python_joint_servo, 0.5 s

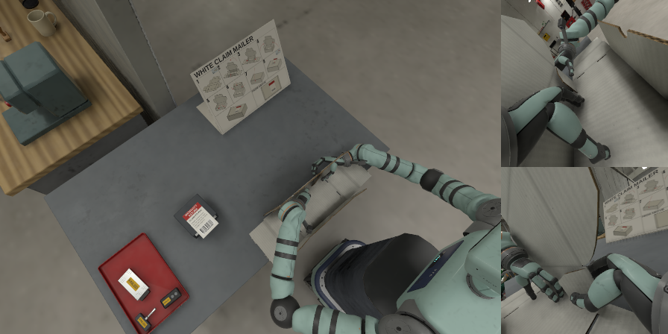R joints 39 30 -24 87 113 -46 21, 556 -34 841, -21 92 -31, 96 26 13, 24, tips 13 21 103, 18 57 105, 4 58 104. L joints 59 48 -45 98 100 -72 -4, 524 92 813, 1 -3 -100, -28 96 -3, 81, tips 13 9 102, 18 -89 104, 4 -90 105. Torso joints 175. Base. Camera 462 416 1887, 27 -24 -93, -65 -76 0
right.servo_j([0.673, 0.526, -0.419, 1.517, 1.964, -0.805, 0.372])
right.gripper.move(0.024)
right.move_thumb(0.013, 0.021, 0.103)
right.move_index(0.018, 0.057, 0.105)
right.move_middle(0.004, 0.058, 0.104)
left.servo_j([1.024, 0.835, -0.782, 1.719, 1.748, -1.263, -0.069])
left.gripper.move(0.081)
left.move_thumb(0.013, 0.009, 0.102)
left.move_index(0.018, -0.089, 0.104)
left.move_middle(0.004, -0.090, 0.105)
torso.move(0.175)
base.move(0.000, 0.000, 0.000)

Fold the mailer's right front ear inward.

right.servo_j([0.643, 0.576, -0.364, 1.514, 2.060, -0.876, 0.335])
right.gripper.move(0.049)
right.move_thumb(0.013, 0.008, 0.104)
right.move_index(0.018, 0.070, 0.105)
right.move_middle(0.004, 0.070, 0.105)
left.servo_j([1.019, 0.822, -0.798, 1.698, 1.741, -1.269, -0.076])
left.gripper.move(0.071)
left.move_thumb(0.016, 0.006, 0.103)
left.move_middle(0.006, -0.081, 0.107)
torso.move(0.174)
